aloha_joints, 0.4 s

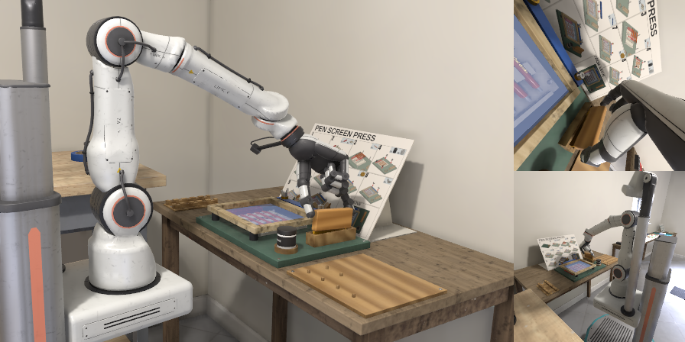R joints 12 -7 125 -53 37 5, 528 -207 92, -13 -51 -85, 99 -12 -8, 79, tips 21 0 177, 21 136 178, 9 64 89, -14 61 79, -31 59 72. Torso joints 351. Base. Camera -494 -1095 455, 64 74 -20, 76 -65 3
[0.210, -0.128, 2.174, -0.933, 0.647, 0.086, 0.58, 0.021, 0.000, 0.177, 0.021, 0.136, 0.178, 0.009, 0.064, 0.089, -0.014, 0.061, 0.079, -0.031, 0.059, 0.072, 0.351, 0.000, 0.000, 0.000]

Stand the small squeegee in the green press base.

[0.207, -0.131, 2.200, -0.985, 0.609, 0.172, 0.47, 0.022, 0.011, 0.178, 0.022, 0.124, 0.180, 0.009, 0.064, 0.089, -0.014, 0.060, 0.080, -0.030, 0.059, 0.073, 0.351, 0.000, 0.000, 0.000]
